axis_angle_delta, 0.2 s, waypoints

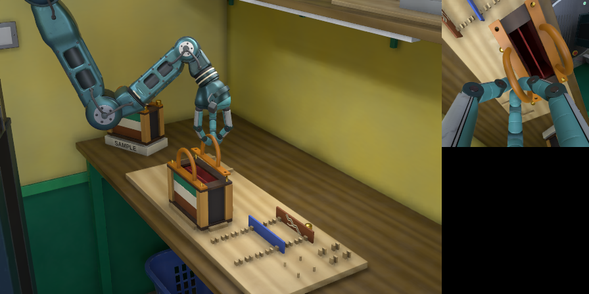R 473 0 228, 0 0 -100, -81 58 0, 8, tips 0 -12 152, 11 6 152, -11 6 152. Base. Camera 332 -1420 813, 10 91 -39, 99 -12 -1

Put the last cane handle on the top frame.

position: 0.1 0.0 -0.3; rotation: -0.39 -0.18 0.90 1.7; gripper: 0.8; thumb: 0.0 -0.1 0.0; index: 0.0 0.0 -0.1; middle: 0.0 0.0 0.0
base: 0.0 0.0 0.0
